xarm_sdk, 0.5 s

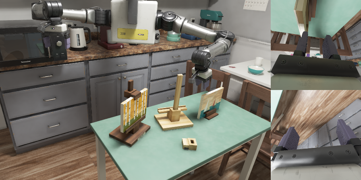R 509 -330 395, 0 0 -100, 0 -100 0, 94. L 412 440 204, -26 25 -93, -75 -66 4, 38. Base. Camera 1500 172 654, -90 -9 -43, -11 99 4
right.set_servo_cartesian([508.9, -330.1, 395.1, 180.0, 0.0, 0.0])
right.set_gripper_position(850)
left.set_servo_cartesian([411.6, 440.2, 204.1, 177.7, 21.1, -49.6])
left.set_gripper_position(346)
base.move(0.0, 0.0, 0.0)

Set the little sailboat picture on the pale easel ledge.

right.set_servo_cartesian([509.2, -330.6, 395.4, 180.0, 0.0, 0.0])
left.set_servo_cartesian([446.3, 460.1, 192.4, 179.8, 28.2, -45.7])
